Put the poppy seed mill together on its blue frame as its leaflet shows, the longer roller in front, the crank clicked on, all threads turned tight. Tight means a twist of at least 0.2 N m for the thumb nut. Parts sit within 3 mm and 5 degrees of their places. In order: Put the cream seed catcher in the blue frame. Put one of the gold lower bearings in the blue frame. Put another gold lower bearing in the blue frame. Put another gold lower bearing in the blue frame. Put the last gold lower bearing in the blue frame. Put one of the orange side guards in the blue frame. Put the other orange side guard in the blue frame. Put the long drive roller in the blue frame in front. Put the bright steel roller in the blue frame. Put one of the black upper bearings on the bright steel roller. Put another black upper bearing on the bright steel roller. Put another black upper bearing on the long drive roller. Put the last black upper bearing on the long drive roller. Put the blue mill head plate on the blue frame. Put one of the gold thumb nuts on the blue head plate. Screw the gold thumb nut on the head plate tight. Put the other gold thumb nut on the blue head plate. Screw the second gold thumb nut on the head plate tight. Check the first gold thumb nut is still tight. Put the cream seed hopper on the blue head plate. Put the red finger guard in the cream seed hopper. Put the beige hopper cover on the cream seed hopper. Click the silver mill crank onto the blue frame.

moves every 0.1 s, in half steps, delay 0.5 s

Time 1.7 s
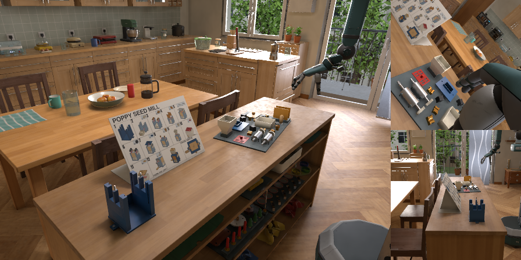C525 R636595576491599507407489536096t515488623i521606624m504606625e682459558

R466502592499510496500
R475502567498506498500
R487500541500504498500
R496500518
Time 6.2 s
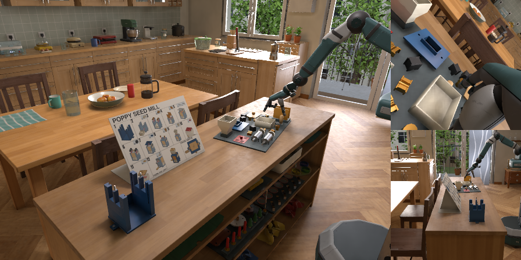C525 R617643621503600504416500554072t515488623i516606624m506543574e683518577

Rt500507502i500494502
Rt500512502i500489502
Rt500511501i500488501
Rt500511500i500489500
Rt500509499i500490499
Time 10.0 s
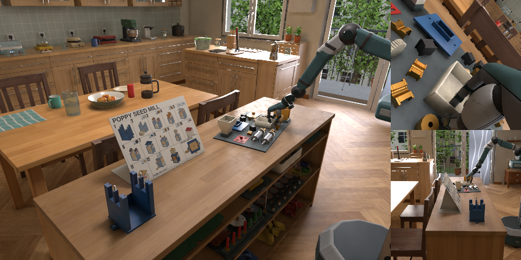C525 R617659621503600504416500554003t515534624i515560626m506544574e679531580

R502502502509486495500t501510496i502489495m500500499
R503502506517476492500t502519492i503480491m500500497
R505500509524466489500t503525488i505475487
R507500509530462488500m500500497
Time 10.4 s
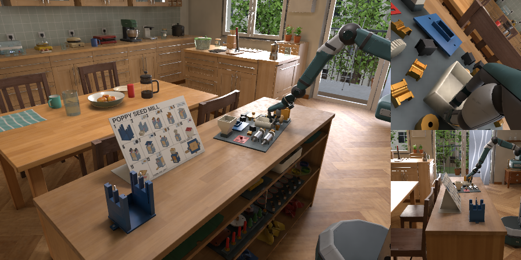C525 R617659621503600504416500554000t515538625i516554626m506544574e679531580

R505502509536458491500m500500497
R505504509538458491500m500500497
R505504509539462493500i505476488m500500497
R505504509543464498500
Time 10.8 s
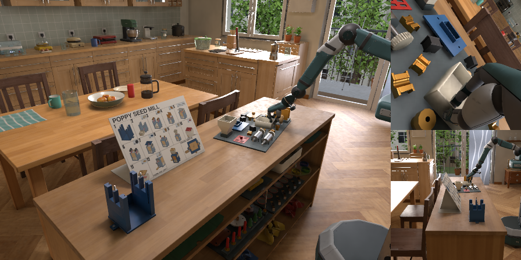C525 R618659623506599514409499542000t516540624i518552625m506544572e679531580

R507506509546466500500m500500497
R505508509546470502500
R503508506544476504500t502522490m500500497
R504506503540482505500
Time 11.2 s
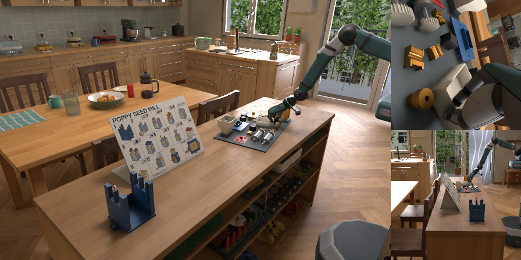C525 R619659626505591542401500512000t516540624i517552625m506544568e679532580

R504504503529488506500
R502504502518492504500m500501499
hold
R500502500502500500500
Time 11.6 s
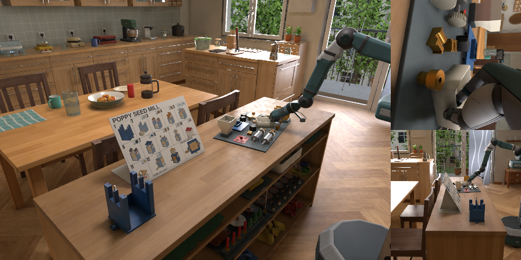C525 R619659628491571569401500488000t516541623i517552625m506544565e677536580

hold
hold
R502502502t500512496i502487495
Rt500501500i500499500
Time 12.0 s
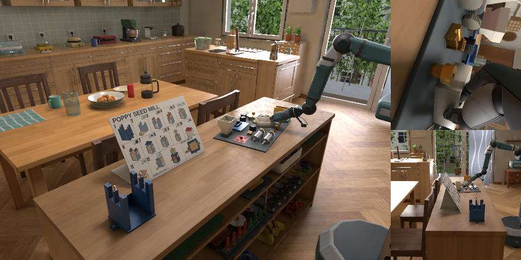C525 R619659629483557581402500479000t516541623i517551625m506544563e675541581

Rt500498500i500502500
Rt500496499i500503499
Rt500492500i499508499m500500502
Rt499492500i499509499m500501504
Rt499496501i499509500m500500505
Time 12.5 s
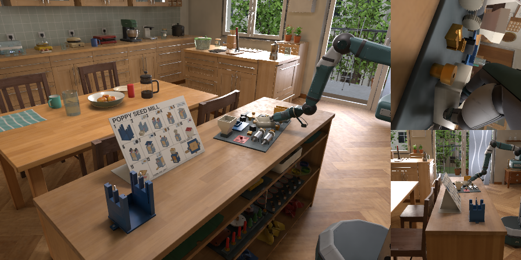C525 R619659629483556581402500479000t516540624i516553626m506545563e675541581

Ri499507500m500499506
R500488502m500499504
R500466502
R498456500489506507500i500499501m500500502
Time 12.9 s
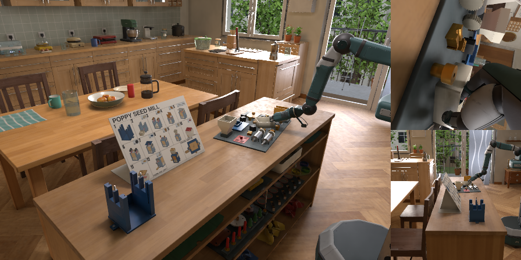C525 R619659629483556581402500479003t516534624i516558625m506545564e675542581

R495468495472518516500i500497501m500500502
R493482495458526525500i500496500
R491492495450530528500i500497500m500500502
R489494492447534531500
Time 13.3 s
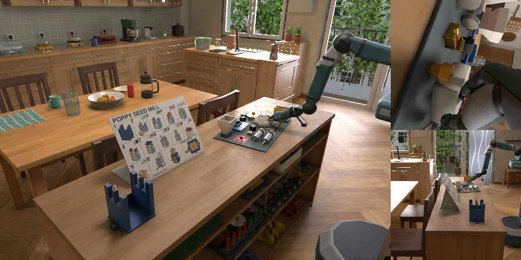C525 R619658629483556581402500479009t515531624i515566625m507544571e676541581

R491496493447536531500
R491496493447536531500
R491496493447536531500
R493498493447538531500
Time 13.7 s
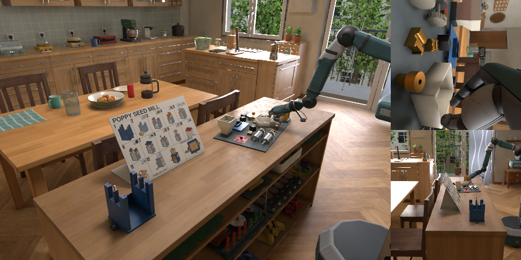C525 R618652628484572568402483496007t515532624i515563625m507544573e678533580

R493498495449538532500
R493500495449538532500
R493500493449538532500
R495500491449538532500
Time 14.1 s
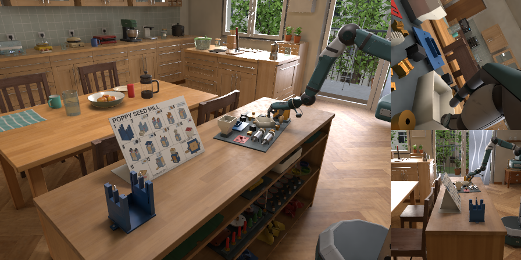C525 R616652625479590539412465532007t515532624i515562626m507544574e679531580

R495502491450540530500
R495502491452538528500
R495502493456534527500
R497502494463530521500
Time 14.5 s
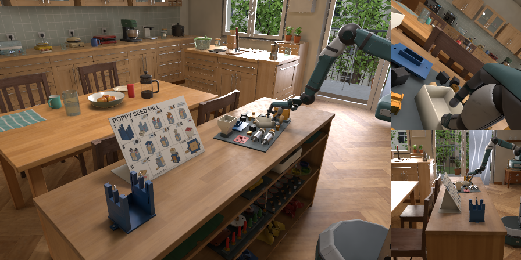C525 R613652622464593511435467569007t515532624i515562626m507544574e679531580

R497502496474522517500
R499502496485514510500
hold
hold
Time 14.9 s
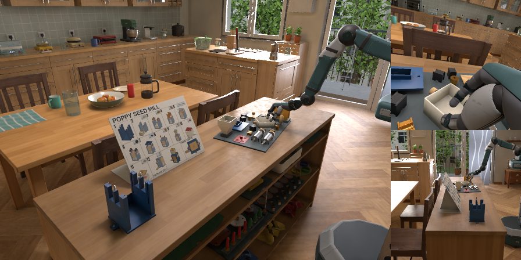C525 R611652620444582491465486592007t515532624i515562626m507544574e679532580

R500500500500500500500
hold
R498502514500502502500
R495504536499508506500
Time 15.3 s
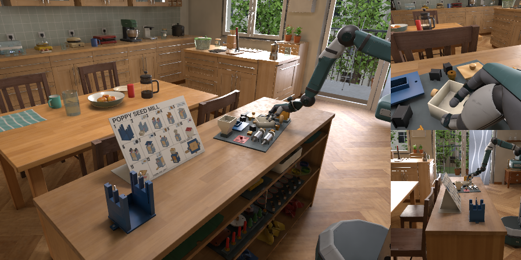C525 R610652618434574486479500598007t515532624i515562626m507544574e678533580

R495506556499512508500
R493508570499514510500
R493512570499514510500
R493518566499512510500
R496524548499508508500
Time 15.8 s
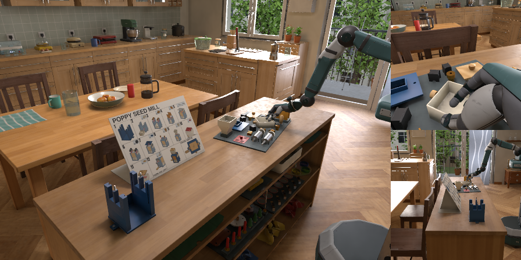C525 R610652621433573487481500598007t515532624i515562626m507544574e678533581

R501530524
R503522508i500502500
R506514501500500500500
R504512501t499499500i499506501
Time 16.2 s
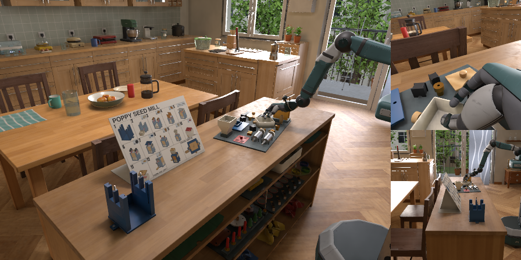C525 R607654635427568493490500600007t515532624i515562626m507544574e679540586

Rt498499500i498508502
Rt497499500i498509502
Rt496499500i497510502
Ri497511503
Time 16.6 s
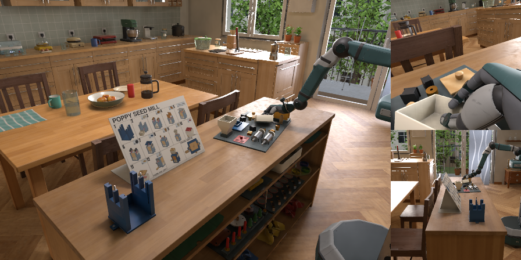C525 R607658639425566495493500600004t516532624i516557624m507544574e679547588

Rt495499500i497512503
Ri497513503
Rt497505500i500501502
Rt498506500i500498501
